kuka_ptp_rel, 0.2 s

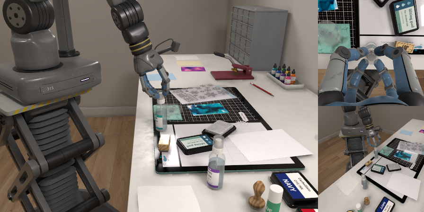R joints -24 27 125 46 10 70, 364 188 129, 26 26 -93, 5 -97 -25, 19, tips 0 -16 122, 17 0 122, 0 17 122, -15 0 122. Torso joints 218. Camera 889 -380 408, -63 67 -38, 73 68 -1

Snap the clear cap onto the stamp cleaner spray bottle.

PTP_REL {A1 -0.03, A2 0.73, A3 -0.01, A4 3.02, A5 -0.50, A6 -3.04}
GRIP(4.0)
